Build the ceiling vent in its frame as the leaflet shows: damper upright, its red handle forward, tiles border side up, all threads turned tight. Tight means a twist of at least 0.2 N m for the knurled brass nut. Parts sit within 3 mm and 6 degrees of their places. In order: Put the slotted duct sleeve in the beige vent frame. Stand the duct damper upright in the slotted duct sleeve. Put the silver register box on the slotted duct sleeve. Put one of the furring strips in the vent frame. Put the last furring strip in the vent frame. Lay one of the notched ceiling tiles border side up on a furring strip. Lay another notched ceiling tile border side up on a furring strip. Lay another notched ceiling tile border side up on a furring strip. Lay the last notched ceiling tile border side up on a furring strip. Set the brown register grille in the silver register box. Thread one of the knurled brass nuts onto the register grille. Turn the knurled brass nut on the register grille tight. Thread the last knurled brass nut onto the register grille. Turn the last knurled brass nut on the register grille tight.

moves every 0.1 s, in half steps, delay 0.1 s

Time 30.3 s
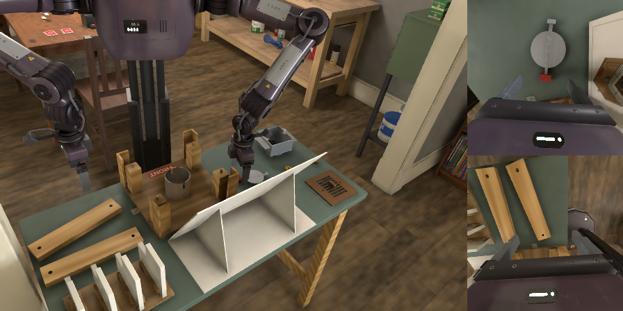C539 R408674429500600500443500582110e345568444 L522705477500600500532500405078e565587514

L499508502
L499510502500502500500
L499516502
L499520502
L499520502
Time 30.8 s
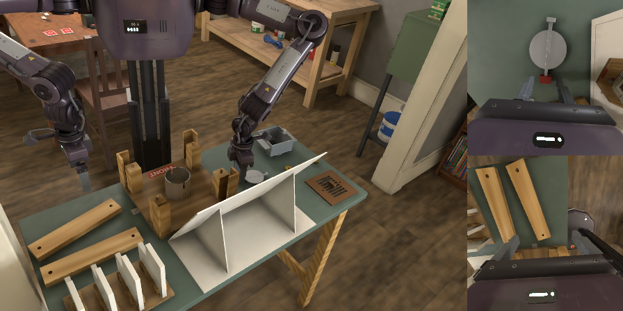C539 R408674429500600500443500582110e345568444 L522709477500600500531500405045e564589513

L500516500
L499508502
hold
hold
R499498502500500500460 L499498502500500500470
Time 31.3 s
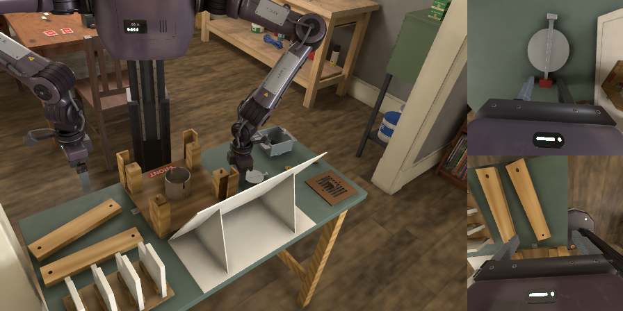C539 R408674429500600500443500582110e345568444 L522712477500600500531500405045e564590512

R499498502500500500460
R499500502500500500460
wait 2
R499498502500500500460
R499498502500500500460
R499498502500500500465
